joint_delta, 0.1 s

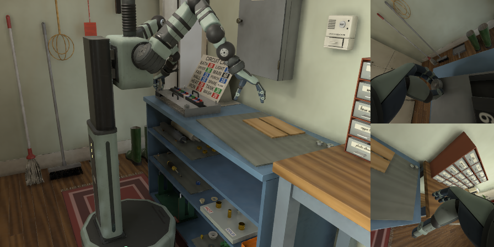R joints 141 5 -78 121 -50 3 -4, 343 -538 247, 0 0 -100, 77 -64 0, 81, tips 13 -10 103, 18 89 104, 3 90 105, -11 90 102. L joints 121 19 -3 98 48 -27 89, 387 457 67, -1 -1 -100, 61 -79 0, 20, tips 14 -22 104, 20 -55 105, 5 -54 105, -8 -34 48. Torso joints 753. Base. Camera -420 -1484 566, 43 84 -33, 89 -46 1

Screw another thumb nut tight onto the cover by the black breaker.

L544486461633429727355485t500478492i499511497m500510496r500500500 B500500500
